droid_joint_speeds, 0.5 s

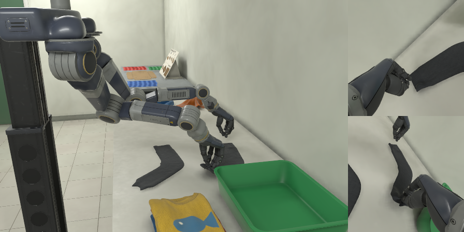R joints -63 48 93 89 -15 -67 -63, 517 -88 857, 0 0 -100, 89 46 0, 0, tips 14 41 124, 22 47 124, 5 51 126, -13 46 122, -28 49 110. L joints 7 42 -13 50 11 -55 -5, 678 187 854, 0 0 -100, -99 13 0, 0, tips 12 -42 121, 24 -51 126, 2 -55 126, -13 -56 122, -28 -56 110. Torso joints 650. Base. Camera 211 -1071 1377, 17 94 -31, 98 -18 -1

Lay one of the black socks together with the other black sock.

[0.00, 0.00, 0.00, 0.00, 0.00, 0.00, 0.00, 1.00, 0.000, 0.000, 0.000, 0.000, 0.000, 0.000, 0.000, 0.000, 0.000, 0.000, 0.000, 0.000, 0.000, 0.000, 0.000, -0.04, -0.08, -0.01, 0.04, -0.05, 0.05, 0.06, 0.62, 0.003, 0.018, 0.002, -0.004, -0.018, -0.002, 0.002, -0.019, -0.002, 0.000, -0.016, -0.002, 0.001, -0.023, -0.002, 0.000, 0.000, 0.000, 0.000]
